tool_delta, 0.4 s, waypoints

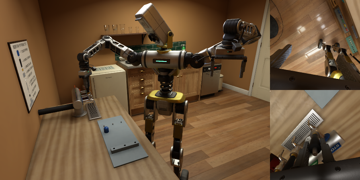R -373 375 1183, 0 100 0, -20 0 -98, 26. L 416 218 765, 0 100 0, -91 0 41, 110. Base. Camera 641, -2 34 94, 100 5 0

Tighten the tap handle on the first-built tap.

R500500501500500606474 L500500500 B500500500
